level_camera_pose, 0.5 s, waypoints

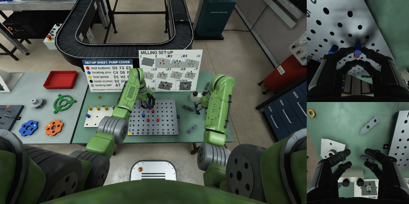R 298 689 338, 0 100 0, -100 0 0, 34, tips 18 -25 146, 18 25 147, -18 25 147, -18 -25 147. L -25 747 400, 26 94 -22, 64 0 77, 14, tips 18 15 146, 18 -15 146, -18 -5 146, -18 6 145. Base. Head 0 60. Camera 810, 0 87 50, 100 0 0
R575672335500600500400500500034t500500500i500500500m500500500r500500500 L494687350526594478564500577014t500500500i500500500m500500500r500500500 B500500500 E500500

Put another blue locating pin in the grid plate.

L494689350526594479564500577000t500487494i500519492m500518491r500482491
